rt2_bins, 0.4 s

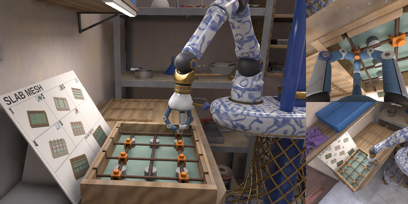R 401 322 56, 7 -1 -100, 80 60 5, 13, tips 0 -15 132, 14 7 133, -11 6 131. Base. Camera 453 1146 390, 5 -96 -26, -100 -5 1

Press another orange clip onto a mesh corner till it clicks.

0 131 100 152 128 128 128 198 128 122 128 133 132 128 122 132 129 128 128 128
